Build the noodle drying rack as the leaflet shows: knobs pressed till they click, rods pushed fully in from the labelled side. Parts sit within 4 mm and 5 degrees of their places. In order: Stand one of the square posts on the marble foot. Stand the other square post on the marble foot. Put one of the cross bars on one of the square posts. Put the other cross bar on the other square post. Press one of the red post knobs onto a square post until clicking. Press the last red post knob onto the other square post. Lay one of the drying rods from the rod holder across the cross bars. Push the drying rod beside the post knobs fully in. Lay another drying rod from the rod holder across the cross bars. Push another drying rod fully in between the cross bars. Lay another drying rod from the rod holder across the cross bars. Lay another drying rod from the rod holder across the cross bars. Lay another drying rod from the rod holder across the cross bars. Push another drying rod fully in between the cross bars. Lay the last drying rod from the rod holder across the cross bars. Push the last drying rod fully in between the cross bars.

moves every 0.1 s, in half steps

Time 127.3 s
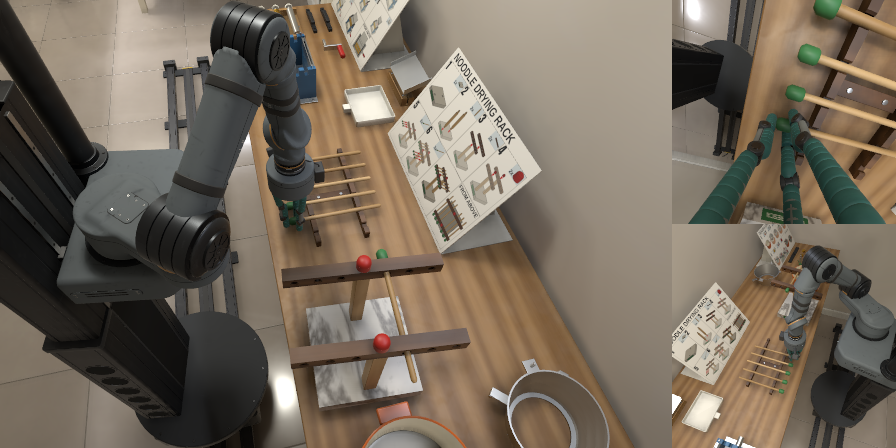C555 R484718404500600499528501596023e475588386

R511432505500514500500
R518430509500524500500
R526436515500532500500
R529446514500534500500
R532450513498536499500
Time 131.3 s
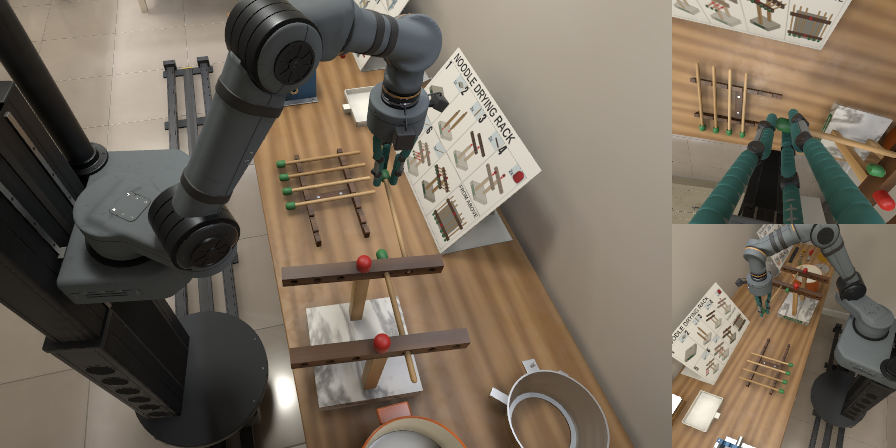C555 R533667396500600500593500462023e487574364

hold
hold
hold
hold
R503500481
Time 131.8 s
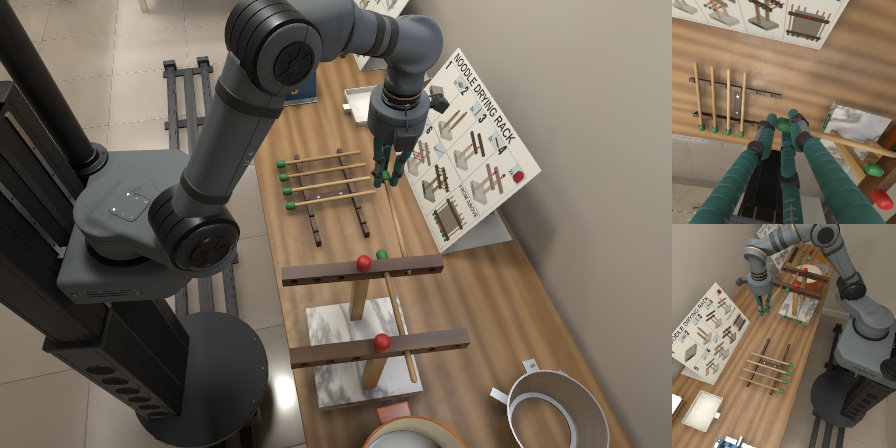C555 R533667396500600500592500462023e487574364

R506500461
R508500443
R508500436
R509500437
R510500440
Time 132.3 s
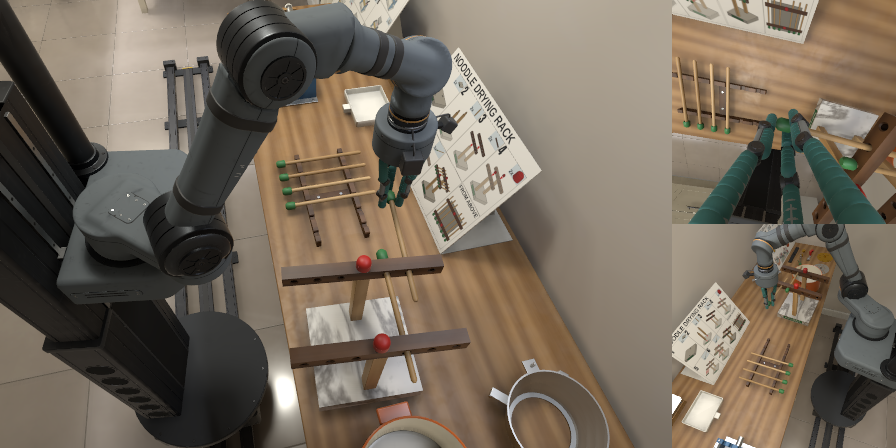C555 R535668381500600501593500462023e486573355

R509500449
R506500457
R503500469
R503500481
R502500489
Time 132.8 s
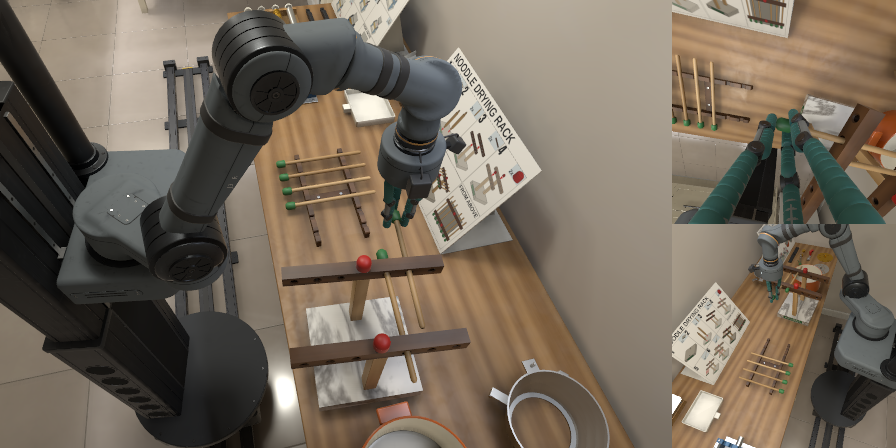C555 R536668371500600501593500462023e485572350

hold
hold
hold
R501500498
R502500494497498501500
R501502491
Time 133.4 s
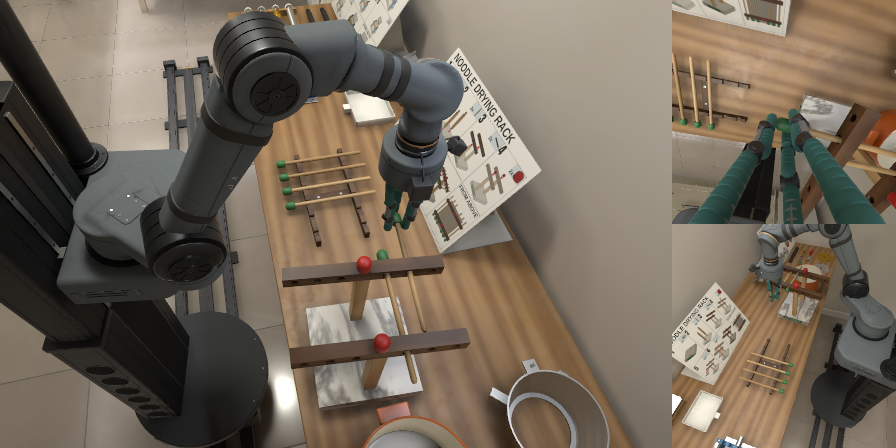C555 R536668369500600499593500463023e485572349

R501502491498498499500
R502500489
R502500489498500499500
R502500489
R502500489
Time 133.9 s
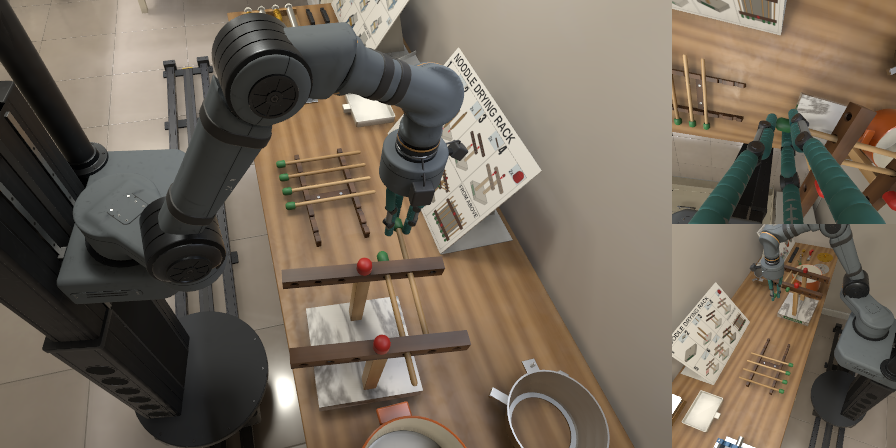C555 R537668367500600499593499463023e485572348

R502498489
R502498489
R502500489
R502500489
R502500489
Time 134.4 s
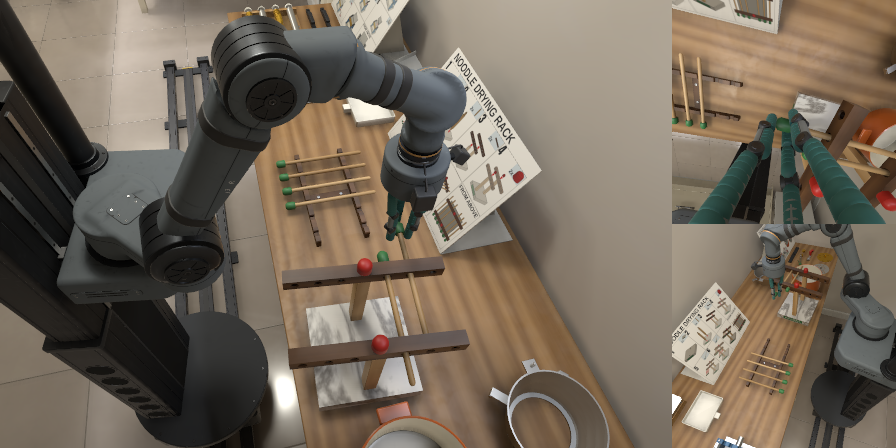C555 R537668364500600499593499463023e485572347

R502500489
R501500491
R501498491
R502498494
hold
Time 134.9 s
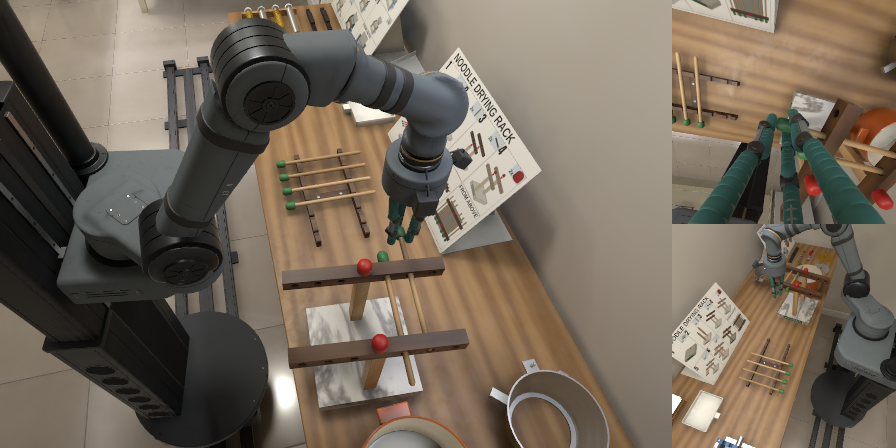C555 R538668362500600499593499463023e485572346

R501500498
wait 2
R496498502500498500500
R493498507500496500500
R492498509500496500500
R493498507502498501519
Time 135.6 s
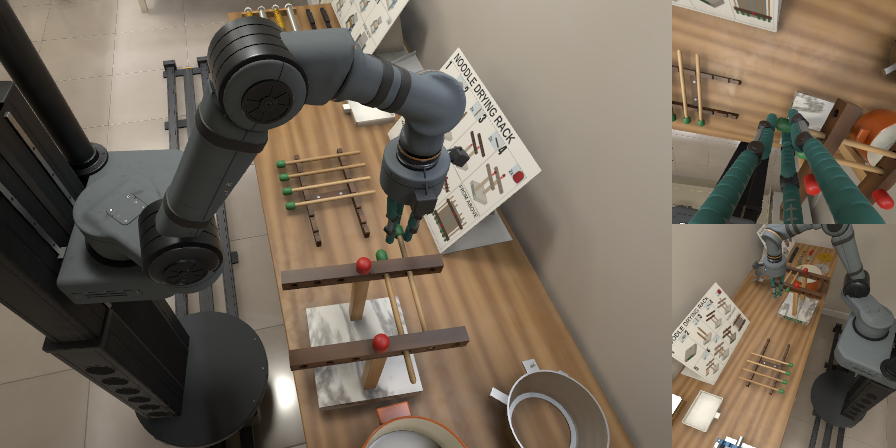C555 R537668363501600499594499465023e484572346

hold
hold
hold
hold
hold
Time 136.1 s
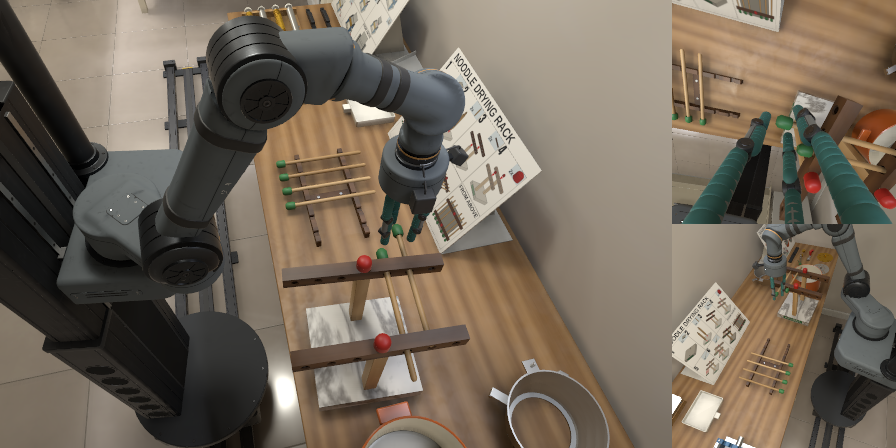C555 R536667363500600500594500465042e484572346

R500500504
R494500525
R489500543500500500489
R479498544
R472494532
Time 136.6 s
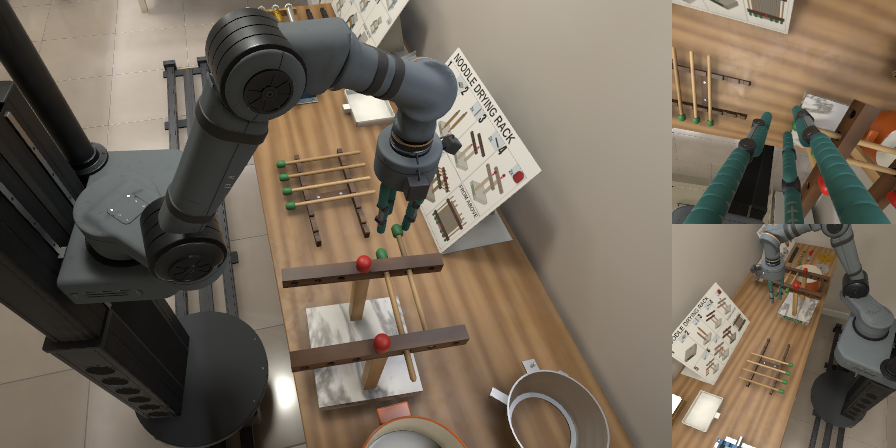C555 R535667369500600499594500465038e483571349

R471492512
R477496499
R486498496
hold
hold
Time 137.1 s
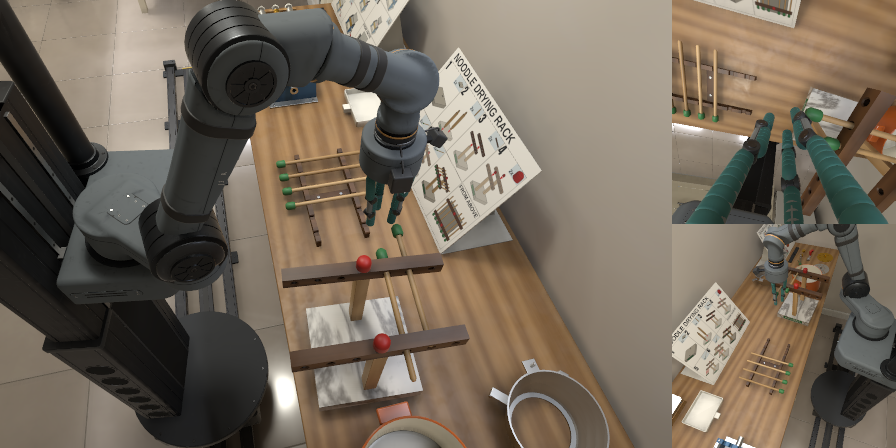C555 R529666372500600500594499465031e479569349

hold
R509502487
R514504471500502500500
R513504461500504500500
R511500457
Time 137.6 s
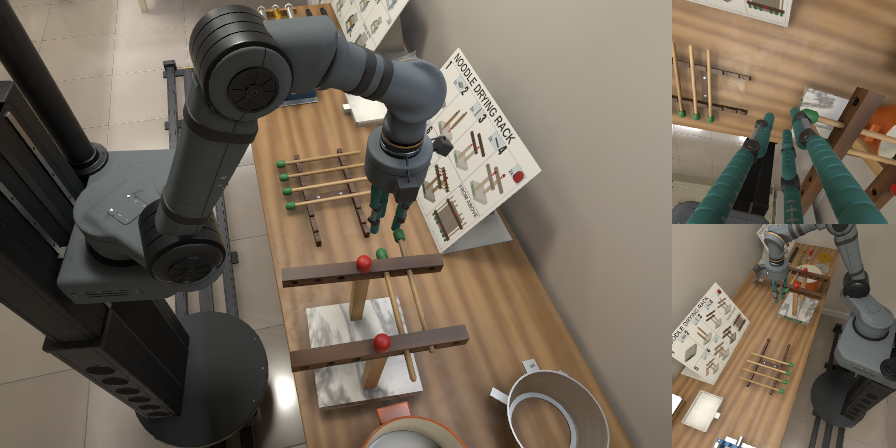C555 R531667367500600500593500464031e480570347

R507500459
R507500464
R506500473
R505500482
R503500492
